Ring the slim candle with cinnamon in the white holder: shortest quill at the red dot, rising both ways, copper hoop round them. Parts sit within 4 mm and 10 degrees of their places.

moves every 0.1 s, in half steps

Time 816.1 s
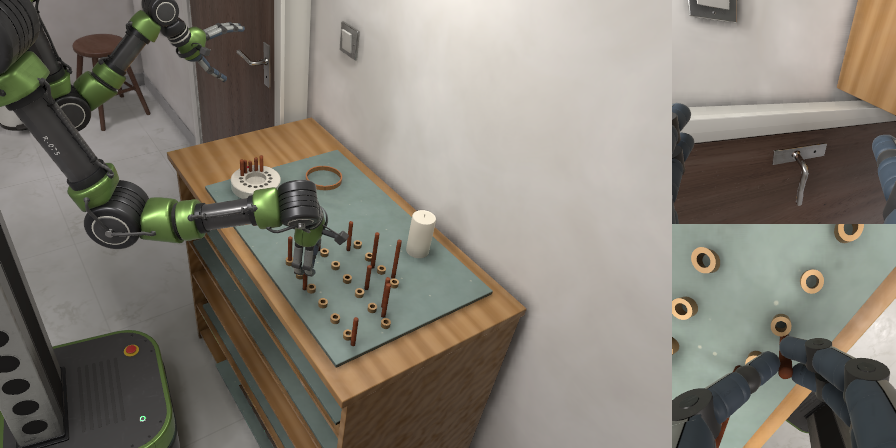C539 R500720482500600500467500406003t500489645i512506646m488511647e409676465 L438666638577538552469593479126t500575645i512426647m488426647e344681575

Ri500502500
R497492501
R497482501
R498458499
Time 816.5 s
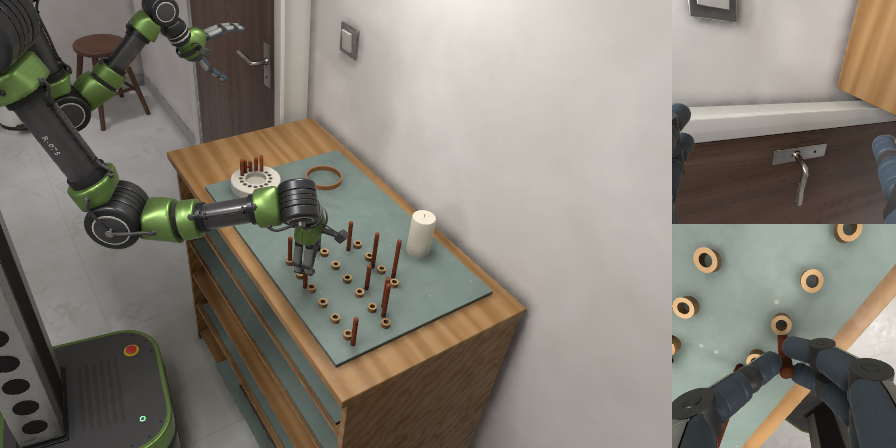C539 R500719482500600500467500406003t500490646i512508646m488511647e409676465 L438666638577538552469593479126t500575645i512426647m488426647e344681575

R497432501
R496408509
R490392524
R484390550499500502500
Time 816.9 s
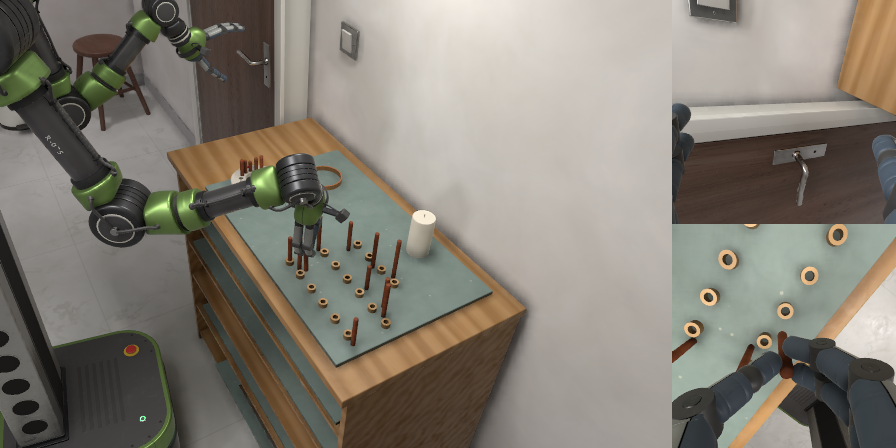C539 R500705484500600500467500406003t500490646i512508646m488511647e411675465 L438666638577538552469593479126t500575645i512426647m488426647e344681575

R475394576
R468412602498500504500
R461430618
R459454630
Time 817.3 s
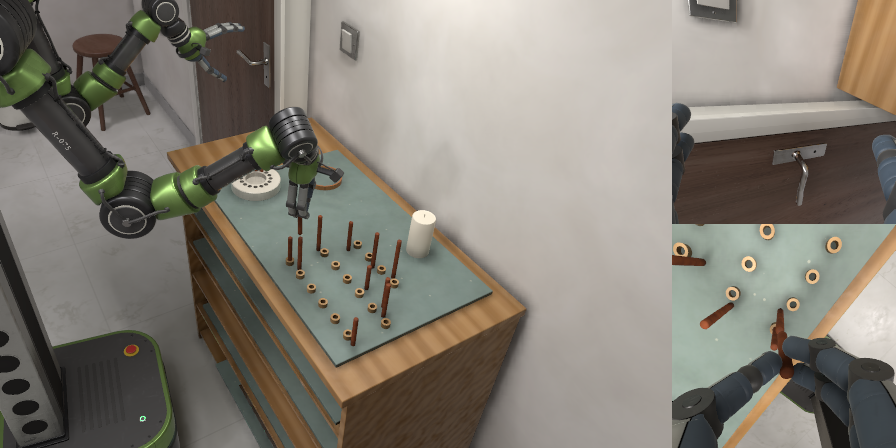C539 R495691500499600499467498406003t500490646i512508646m488511647e413673470 L438666638577538552469593479126t500575645i512426647m488426647e344681575

R458474636499500502500
R457488640
R457494640499500502500
R457498640
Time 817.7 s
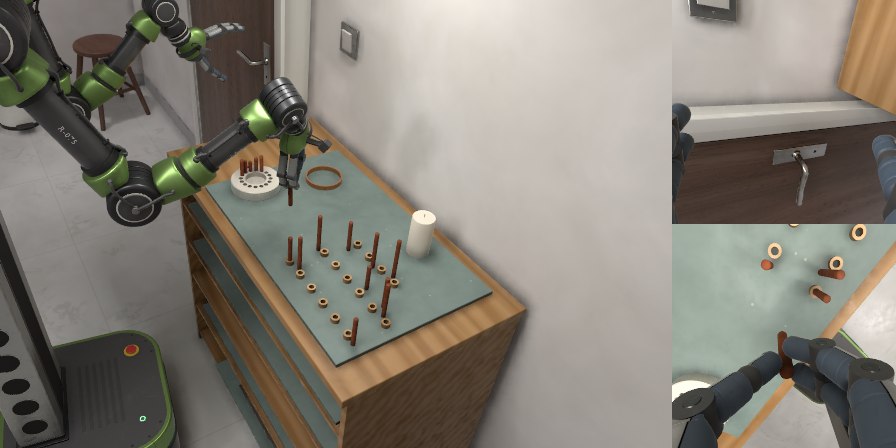C539 R488689522498600498467497406003t500490646i512508646m488511647e412673478 L438666638577538552469593479126t500575645i512426647m488426647e344681575

R457498640
R457500640499500502500
R457502640
R457514638
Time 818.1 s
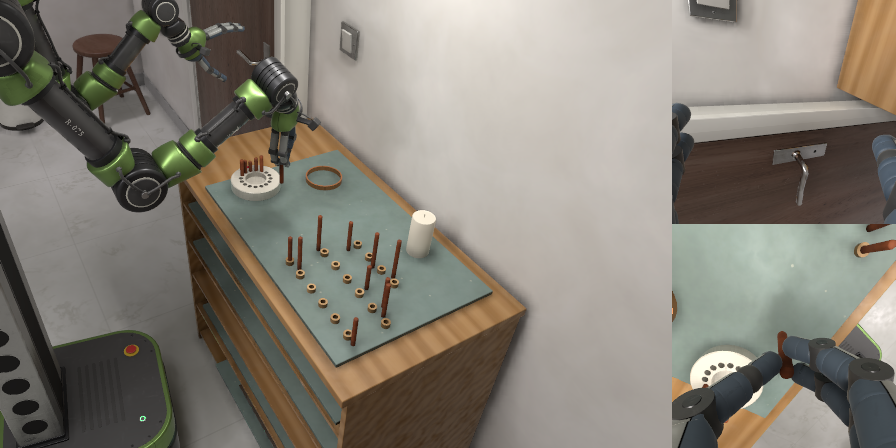C539 R483689542497600497467496406003t500490646i512508646m488511647e412671487 L438666638577538552469593479126t500575645i512426647m488426647e344681575

R457530634
R460552626
R461570618502500501500
R464580613
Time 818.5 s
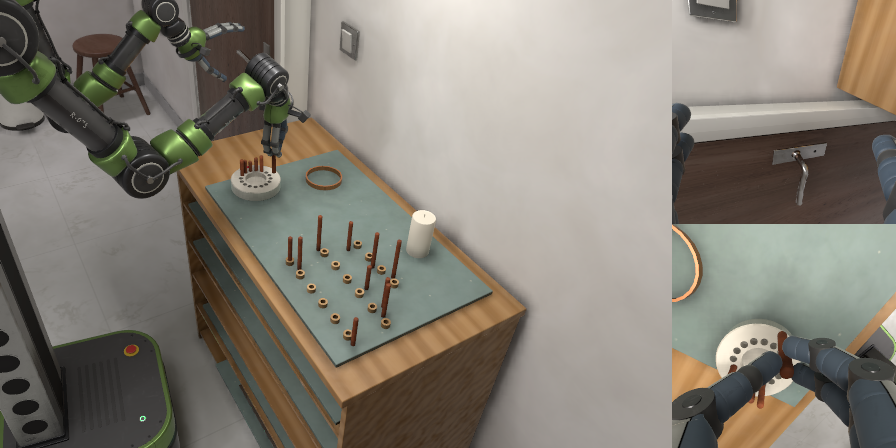C539 R476698565496600497467495406003t500490646i512508646m488511647e410669496 L438666638577538552469593479126t500575645i512426647m488426647e344681575

R464582611
R465574609
R468562602
R474540578
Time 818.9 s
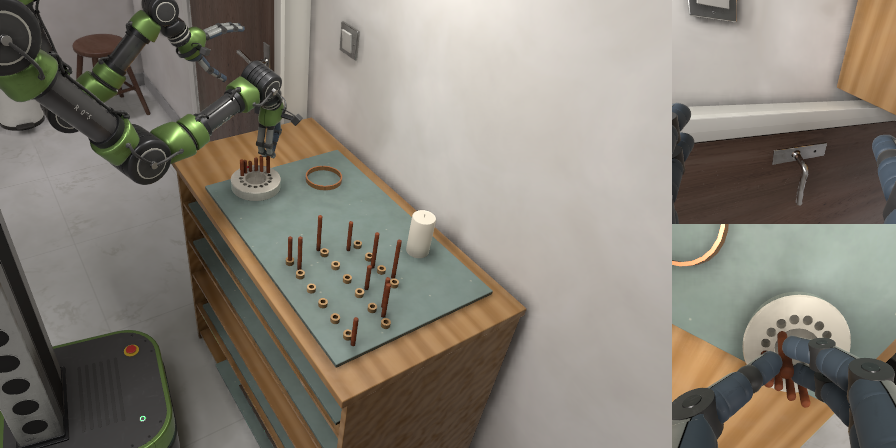C539 R471709581496600497467495406003t500490646i512508646m488511647e410666503 L438666638577538552469593479126t500575645i512426647m488426647e344681575

R483520551
hold
hold
R498498499500500500500
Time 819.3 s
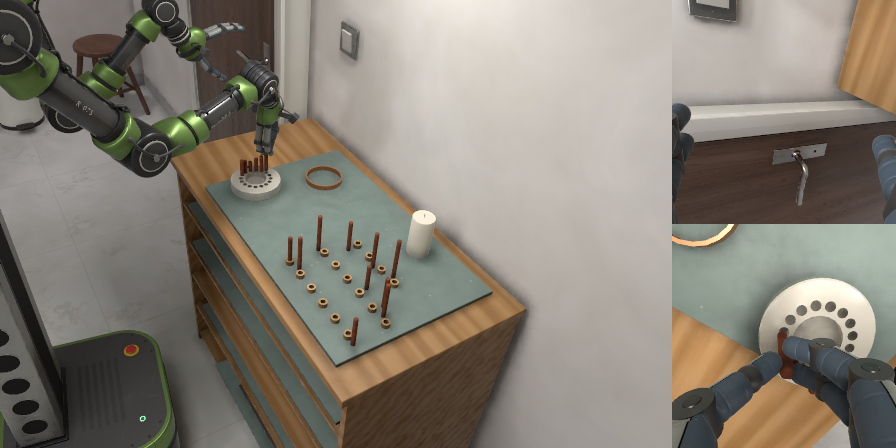C539 R469711588496600497467496406003t500490646i512508646m488511647e410664507 L438666638577538552469593479126t500575645i512426647m488426647e344681575

hold
hold
R498500499
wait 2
R500502496
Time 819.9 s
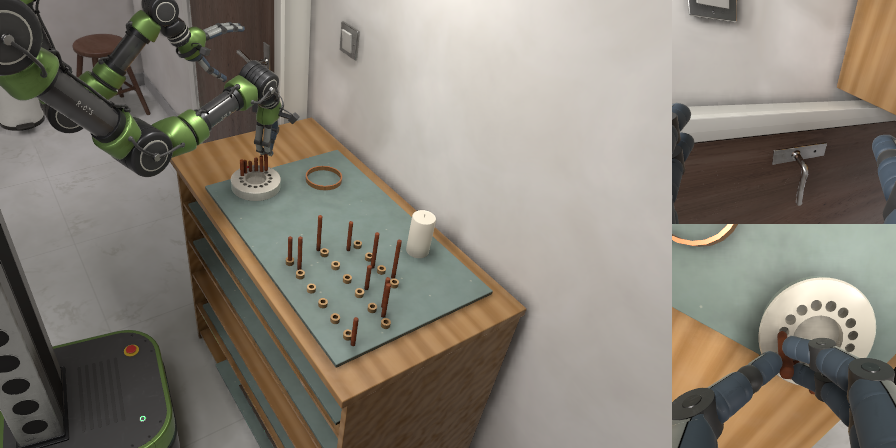C539 R469712588496600497467496406003t500490646i512508646m488511647e410664507 L438666638577538552469593479126t500575645i512426647m488426647e344681575

R500504496499500502500
R500508496
R502510496
R501512498
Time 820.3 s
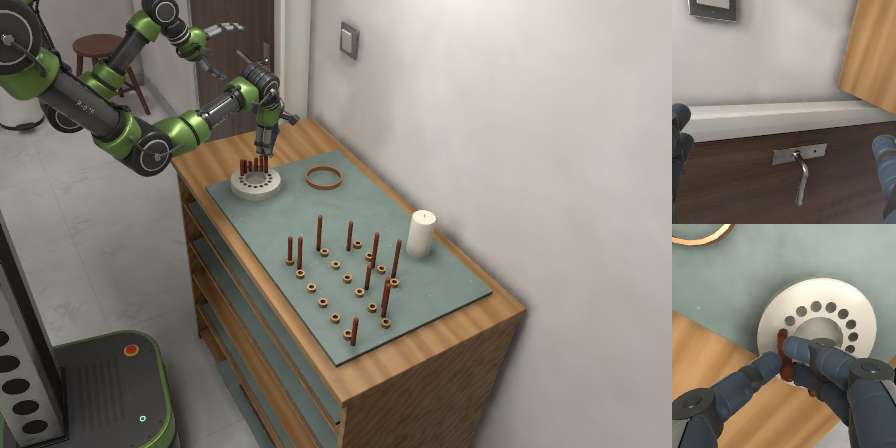C539 R469713587495600496467495406003t500490646i512508646m488511647e410664507 L438666638577538552469593479126t500575645i512426647m488426647e344681575

R499512497
hold
hold
R499500497
